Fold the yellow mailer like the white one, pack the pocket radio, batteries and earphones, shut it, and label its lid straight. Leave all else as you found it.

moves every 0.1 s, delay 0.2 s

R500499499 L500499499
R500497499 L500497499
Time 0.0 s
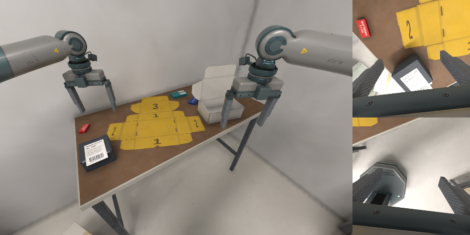C538 R561582348500600500600500507128e636526310 L416587379500600500600500507128e370532308

R500490499e499492502 L500490499e502492502
R500481499e499482502 L500481499e502483502
R500471498e499473502 L500471499e502473502
R500466498e498469501 L500465498e502469502
R500465498e498469501 L500464498e503469502
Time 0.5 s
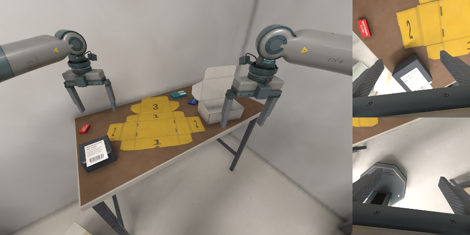C538 R561582348500600500600500507128e636526310 L416587379500600500600500507128e370532308

R500467499e498471502 L500467499e503471502
R500470499e498472502 L500470499e503473502
R500472499e499474502 L500473499e502474502
R500478499e499476502 L500478499e501476502
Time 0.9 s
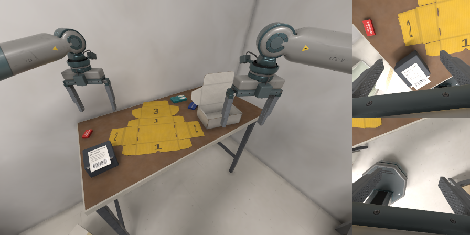C538 R561580347500600500600500507128e636524310 L416585379500600500600500507128e370531309

R500486499e500484502 L500486498
hold
L500498499
hold
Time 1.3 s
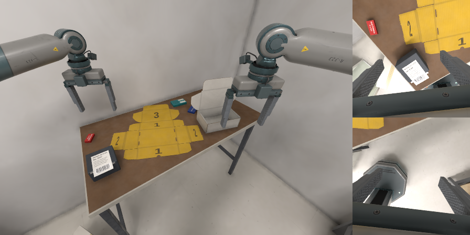C538 R561582348500600500600500507128e636526310 L416587379500600500600500507128e370532308

hold
hold
hold
B503499503
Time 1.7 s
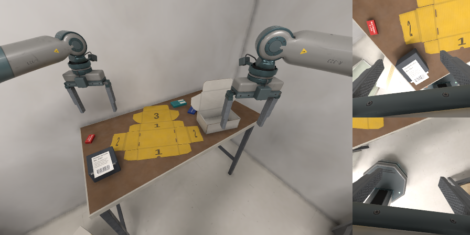C538 R561582348500600500600500507128e636526310 L416587379500600500600500507128e370532308

B511497511
B523494523
B534492535
B543490543
B549489548
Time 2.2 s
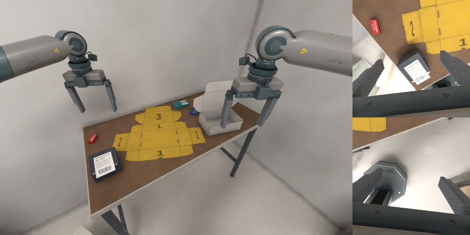C537 R561582349500600500600500507128e635527316 L416587380500600500600500507128e369533311

B550489549
B546490547
B540491541
B531493532
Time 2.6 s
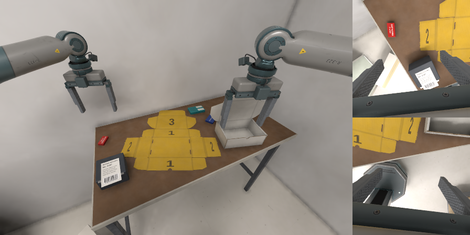C538 R561583348500600499600500507128e635526313 L416588379500600499600500507128e369532308

B519495520
hold
hold
hold
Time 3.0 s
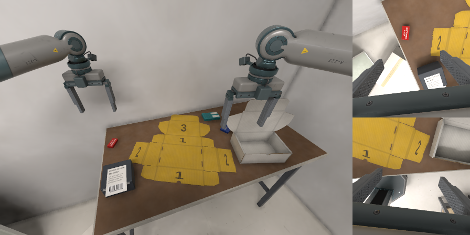C538 R561582347500600499600500507128e637526308 L416588378500600499600500507128e370532306

hold
hold
hold
hold
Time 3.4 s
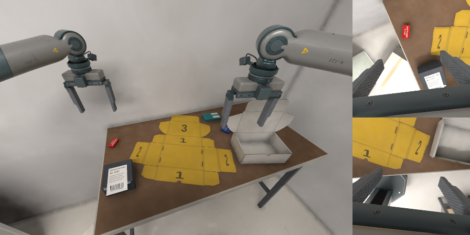C538 R561582348500600500600500507128e636526311 L416587380500600500600500507128e370532309

hold
hold
hold
hold
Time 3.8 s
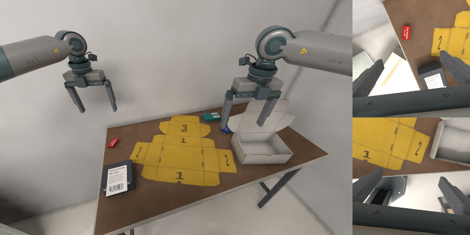C538 R561582347500600500600500507128e636526309 L416587379500600500600500507128e370532308

hold
R499512496500501500460 L507507494500501500460
R497526493500503499460 L514516488500502500460
R496546489500505499460 L525528480500503501460
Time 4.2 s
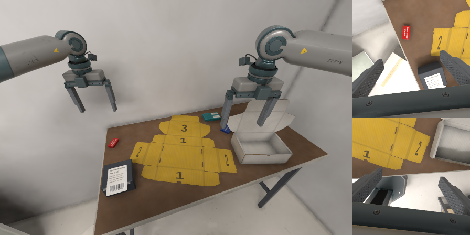C538 R561583347500600500600500507120e636527310 L416588379500600500600500507114e370532308

R495559487500506499460e501524507 L532536474500504501460
R494567485500507499460e502527507 L537542471500505501460
R494570484500507499460 L538544470500505500460
R493570484501507499460 L539545469500506500463
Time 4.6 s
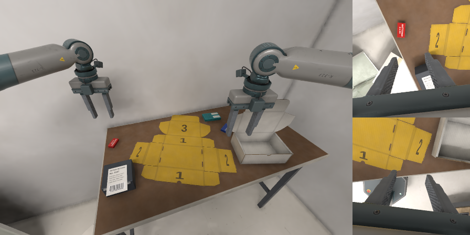C538 R560600344501600499600499501040e637533311 L425598372499600500600501503037e369537309

R493570484501507499500 L539545469500505500500
R493568485501507499500e493532512 L540545469500506500500
R494566485500507499500 L540545469500505500500
R496561489 L539545469500505501500e515519515
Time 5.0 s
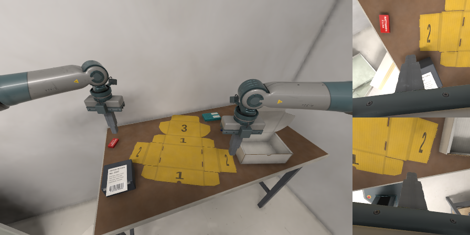C538 R558620340503600500600497494000e636544315 L436611364498600500600502498000e371543312

R497555492500503500500 L538545469500505501500
R498546495 L537544472500505500500
R499537497 L533545475500505500500
R500524499 L524544481
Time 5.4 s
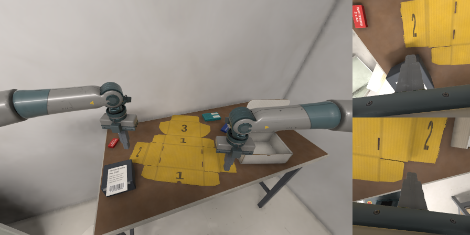C538 R556640337504600499599496489000e634554318 L448626354497600501600504492000e376550316

L514543487
L506538493
L502532496
L501521498
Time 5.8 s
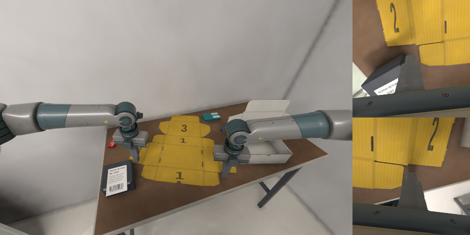C538 R556648337503600499599497488000e633558318 L456641349496600501599504489000e380559319

L500511499
hold
hold
hold
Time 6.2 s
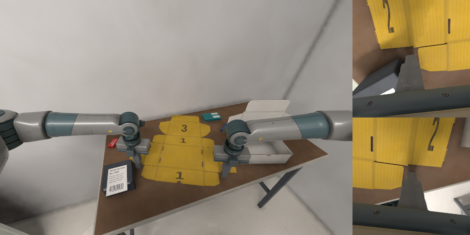C538 R556648337503600500599497488000e633558318 L456648348497600501599503489000e380562320

hold
hold
R499498499
R499498498 L499498498
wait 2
L500499499
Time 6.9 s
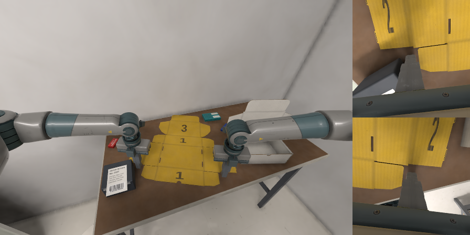C538 R556648336503600500599497488000e633557318 L456648348497600501599503489000e380562319

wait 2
R499505499 L501506499
R498512500 L501512499
R497516500 L502517499
R496516500 L502516500
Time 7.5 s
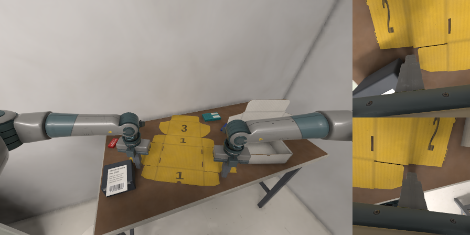C538 R556650337503600500599497488000e633558318 L457650348497600501599503489000e381563320

R494511500 L505511499e507506504
R492506499 L507506498e508502505
R492502500 L507502498
R493501500 L506501498
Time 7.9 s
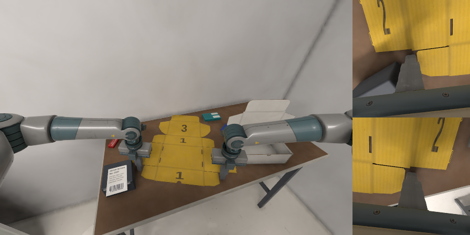C538 R554653337504600500599496488000e631561320 L458653349496600501599504489000e382565321

R494497500 L504497499
R495493500 L503493499
R494487500 L504487499
R493482500 L506482498
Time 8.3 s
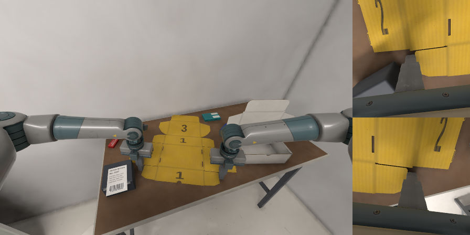C538 R554653337504600499599496488000e630561321 L458653348496600501599504489000e383564321

R491479499 L508479497
R489479500e495487505 L510479497
R487480500 L512481497
R487483501 L513484497
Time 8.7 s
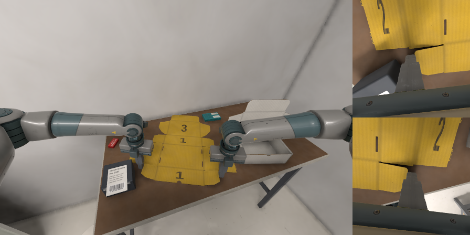C538 R553647337505600499599495488000e630558321 L459647348495600501599505489000e383561322

R493493500 L507493498
R500504499 L500504499
R508516498 L492517500
R511523498 L488524500
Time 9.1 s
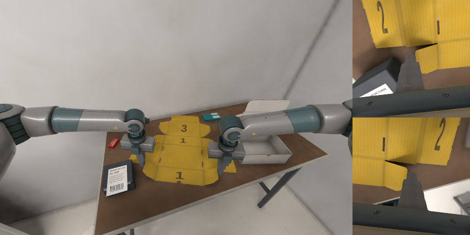C538 R551644337505600499599495488000e628556323 L461644348495600501599505489000e385560323

R510521498 L490522500
R506515498 L494516499
R500508498 L500508499
R495503499 L504503498
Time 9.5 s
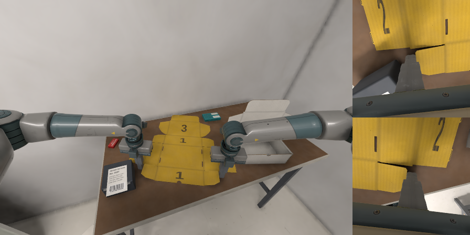C538 R554651337503600499599497488000e631559319 L458651348497600501599503489000e382564320

R493497500501500503500 L506496498500500497500
R493490501501500506500 L506490498499500494500
R492485500501500510500 L507485498499501490500
R490482500502500514500 L509482498498501486500
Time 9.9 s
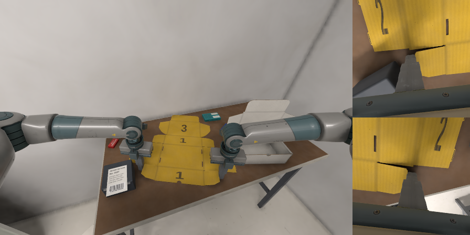C538 R553651337501600500599499488000e632560319 L459651348499600500599501489000e382564320

R488481500502500517500 L511482498498500483500
R486481501502500519500 L514482497498500481500
R483481501502500520500 L517482496498500480500
R480482502503500521500 L519482496498500479500
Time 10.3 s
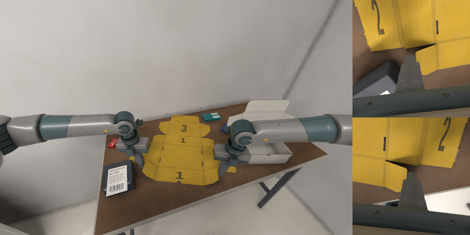C538 R549645337482598502598518489000e639560312 L463645348518598498598482489000e375565315

R477484502503500521500e518504478 L521484497498500479500
R476486502503500520500e513503483 L523486497498500480500
R473488502502500514500e502503497 L526488497499500486500e499508498
R470491503e491503511 L530491496499500492500e509505508
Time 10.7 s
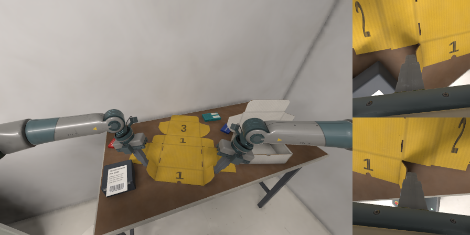C538 R543640338463593504592537489000e645561304 L469640347537593496592463489000e369568310

R467495503e481504523 L532495496e518501516
R466501503e476506528 L533501495
R467507503e474509528 L532507495
R468512502e475511526 L531512495
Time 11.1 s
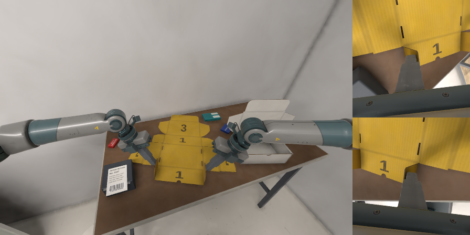C538 R533638339457590505590543490000e641561309 L479638346543590495589456490000e373569313

R471518501e476514523 L528518495
R475522501500501501500e478515519 L524522496
R481525501 L519525497
R486525501 L513526497
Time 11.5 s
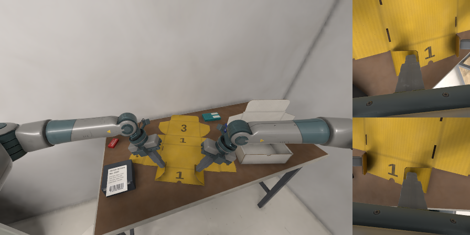C538 R524643340457590505590543490000e634565317 L488643345543590495589456490000e380573318

R492519500 L508519498
R497509499 L502509498
R506489498 L494489500
R514474497 L486474500
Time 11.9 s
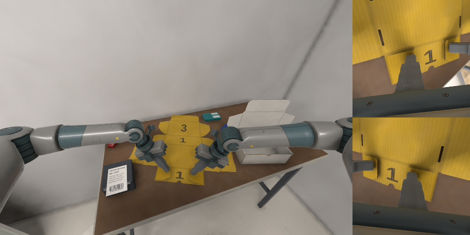C538 R521650341456590505589544489000e630569319 L491650345543590495589456490000e383577319

R527466496 L473465503
R536467495 L463467502
R543479493 L455479503
R546489494500500499500e531488465 L453490505
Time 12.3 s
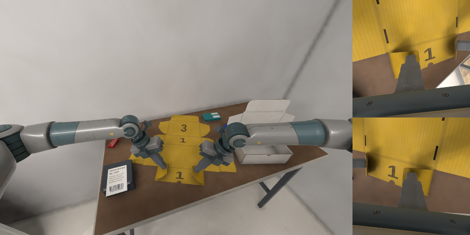C538 R529640340456590506589544489000e637564314 L483640345543590495589456490000e377572316

R542497500499499496500e522490475 L458497509500500504500
R538500506499499491500e510489489 L464500515501500509500
R540502514498500485500e498488503 L464501523502500515500
R547503519498500480500e494486508 L459503529502500519500e511477513
